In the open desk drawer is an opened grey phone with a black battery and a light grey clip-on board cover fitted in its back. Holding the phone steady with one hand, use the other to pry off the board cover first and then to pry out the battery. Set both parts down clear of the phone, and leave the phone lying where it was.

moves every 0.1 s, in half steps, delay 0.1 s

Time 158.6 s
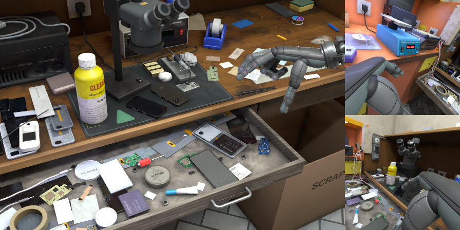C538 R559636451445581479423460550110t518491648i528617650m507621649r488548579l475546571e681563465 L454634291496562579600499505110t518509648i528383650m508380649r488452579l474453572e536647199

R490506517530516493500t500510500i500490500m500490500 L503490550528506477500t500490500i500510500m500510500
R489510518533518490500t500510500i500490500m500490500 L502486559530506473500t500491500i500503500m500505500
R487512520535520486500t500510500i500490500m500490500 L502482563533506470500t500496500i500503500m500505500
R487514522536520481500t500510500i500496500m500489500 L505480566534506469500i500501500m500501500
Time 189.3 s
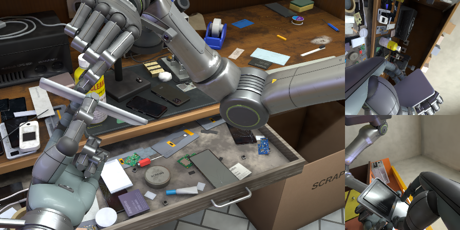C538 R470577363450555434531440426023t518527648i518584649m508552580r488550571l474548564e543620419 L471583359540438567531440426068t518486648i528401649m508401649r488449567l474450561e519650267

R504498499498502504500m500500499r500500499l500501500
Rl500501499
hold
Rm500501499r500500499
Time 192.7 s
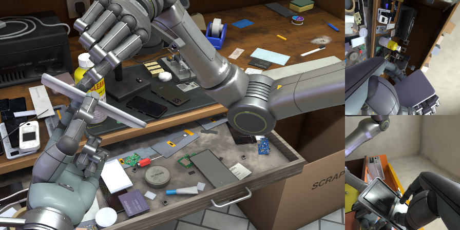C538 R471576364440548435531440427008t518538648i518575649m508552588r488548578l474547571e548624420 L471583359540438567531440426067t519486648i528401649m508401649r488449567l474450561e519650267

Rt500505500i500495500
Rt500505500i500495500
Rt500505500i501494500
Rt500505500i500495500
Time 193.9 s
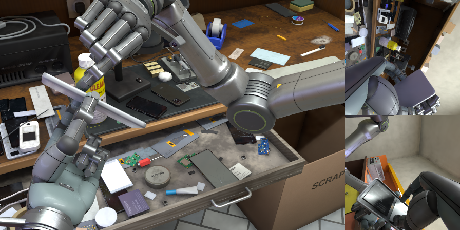C538 R472576365442548435531439427022t517528648i518584650m508552588r488548578l474547571e548624421 L471583359540438567531440426067t519486648i528401649m508401649r488449567l474450561e519650267

R500496500507486482500
R500496500507486482500
R499494498507484482500
R499496498507486482500
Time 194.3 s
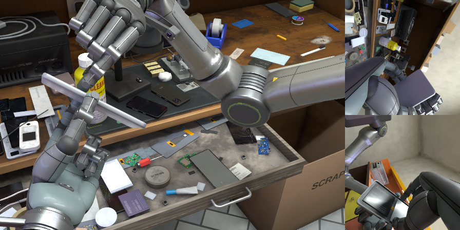C538 R472576365451555433531439427028t517524648i518587649m508552588r488548578l474547571e544619421 L471583359540438567531440426067t519486648i528401649m508401649r488449567l474450561e519650267

R499494498507486482500
R499496498507486482500
R500494500507486482500
R500496500505486484500
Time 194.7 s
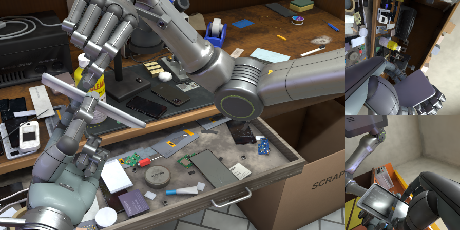C538 R472576365462562431531438428028t517524648i518587649m508552588r488548578l474547571e539614420 L471583359540438567531440426067t519486648i528401649m508401649r488449567l474450561e519650267

R500496497505488486500
R499500496
R498502494504496495500
R498504494
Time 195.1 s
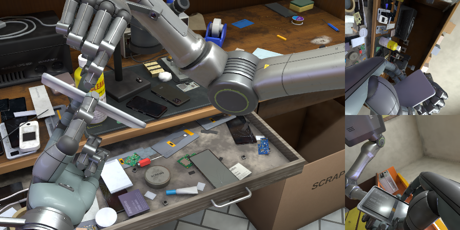C538 R472576365472566430531438428028t517524648i518587649m508552588r488548578l474547571e536610419 L471583359540438567531440426067t519486648i528401649m508401649r488449567l474450561e519650267

R500502493
R500504493500500500500
hold
R501502494
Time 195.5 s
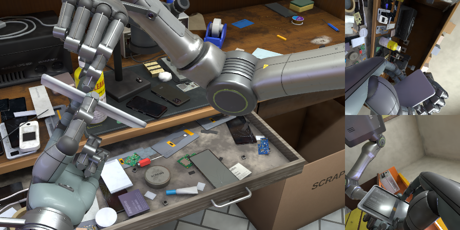C538 R471576364473567431531438428028t517524648i518587649m508552588r488548578l474547571e535609418 L471583359540438567531440426067t519486648i528401649m508401649r488449567l474450561e519650267

hold
hold
R501500494501500502500
R501502494503502500500t501500500
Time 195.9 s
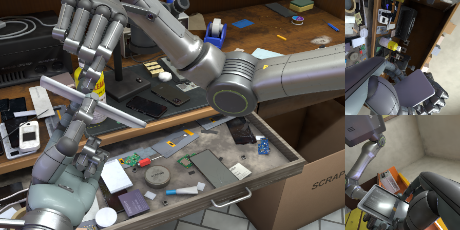C538 R471577364473567431531438428028t517524648i518587649m508552588r488548578l474547571e535609417 L471583359540438568531440426067t519486648i528401649m508401649r488449567l474450561e519650267

Rt501501499
hold
hold
Lt503457489i499523497m498524494
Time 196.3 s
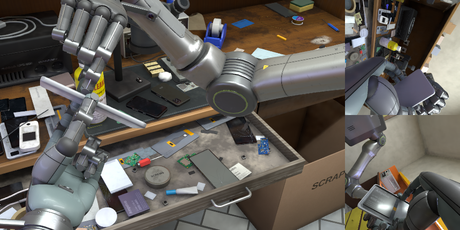C538 R471577364472568432530439427027t518525647i518587649m508552588r488548578l474547571e535610417 L471583359540438567531440426067t518486648i528401649m508401649r488449567l474450561e519650267

Rt500499501
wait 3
R500502497
hold
hold
Rt500504500i500496500
Rt500505500i500494500
Rt500505500
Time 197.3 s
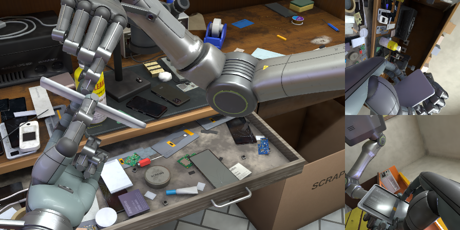C538 R471577364473568432531439427025t518526648i518587650m508552588r488548578l474547571e535610417 L471583359540438567530440426067t518486648i528401649m506401649r488449567l474450561e519650267

Rt500500499i500493500
Rt500501499i500498499
Rt500505499i501494499m500500499l501500499
Rt500510499i501490498m500500496r500500497l501500497
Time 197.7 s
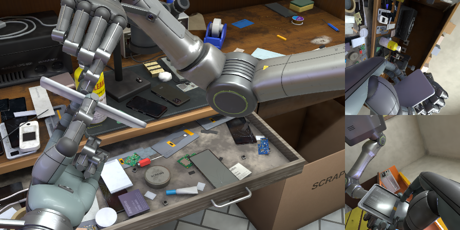C538 R471577364473568432530439427023t518527648i518583649m508552588r488548578l474547571e535610417 L471583359540438567530440426067t518486648i528401649m506401649r488449567l474450561e519650267

Rr500500496
Rm500500496l501500497
Rm500500496r500500497l501501497 Lt502457489m500523494
Rm500500496r500500497l501501497
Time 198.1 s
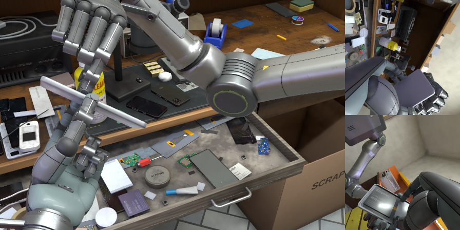C538 R471577364473568432530439427022t518528648i518583650m508552583r488547574l475547567e535610417 L471583359540438567531440426067t518486648i528401649m506401649r488449567l474450561e519650267

Rm500500496r500500497l500500497
R500500497m500500496r500501497l500500497
R502500499500502503500m500500497r500501497
R506498501498504507500m500501497r500501497l500501498
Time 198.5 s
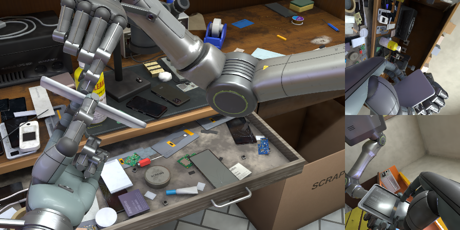C538 R471577364472568432530439427022t518528648i518583650m508552577r489548570l475548563e535610417 L471583359540438567530440426067t518486648i528401649m507401649r488449567l474450561e519650267

R507496502496506508500
R507496502m500501498r499501498l500501499
hold
Rr499502499l500501499
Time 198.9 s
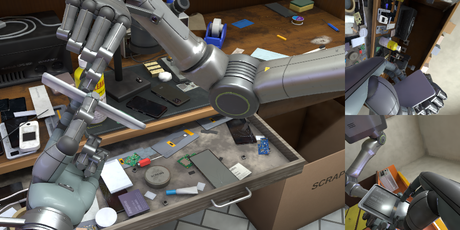C538 R471577364468566432531439427023t518528648i518584650m508554575r488549567l474549561e537611418 L471583359540438567530440426067t518486648i528401649m507401649r488449567l474450561e519650267

hold
hold
R504498502498504504500
R507496502498506507500
R507496502
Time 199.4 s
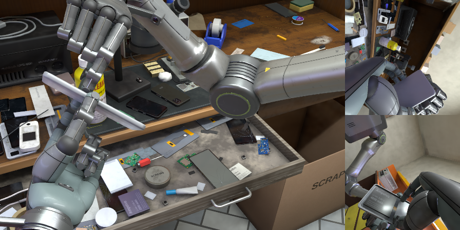C538 R471577364467565432531439427023t518528648i518584650m508554575r488550567l474550561e537612418 L471583359540438567530440426067t518486648i528401649m507401649r488449567l474450561e518650267

hold
hold
hold
R504496502498502504500
R508494504498504507500
